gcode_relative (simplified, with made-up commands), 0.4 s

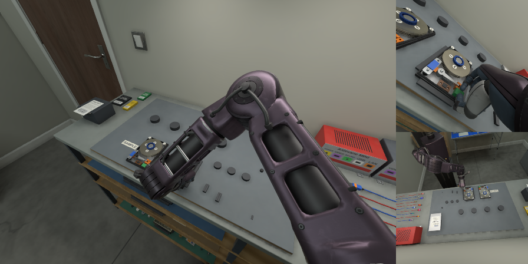R 427 39 872, 4 2 -100, 85 -53 3, 3, tips 15 27 91, 15 48 93, 6 38 52, -9 35 47, -18 35 43. Base. Camera 134 -4 1372, 73 -4 -68, -5 -100 0

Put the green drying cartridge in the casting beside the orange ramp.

G91 G1 X-0.7 Y0.4 Z-3.3 A-0.2 B-0.3 C-0.4 S0.0
